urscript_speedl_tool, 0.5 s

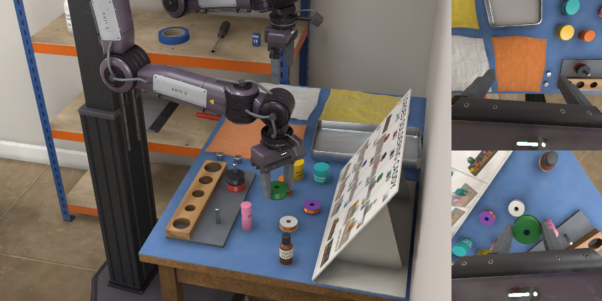R 80 857 1177, 0 100 0, -85 0 -52, 47. L 118 731 1530, 0 100 0, -37 0 -93, 110. Base. Camera 1755, -2 54 84, 100 4 0

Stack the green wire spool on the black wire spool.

speedl(in_tool([-0.147, -0.006, 0.000, 0.00, 0.01, -0.58]), a=5) # right
rq_move(151) # right
speedl(in_tool([0.000, 0.000, 0.000, 0.00, 0.00, 0.00]), a=5) # left
rq_move(0) # left
set_base([0.000, 0.000, 0.000])
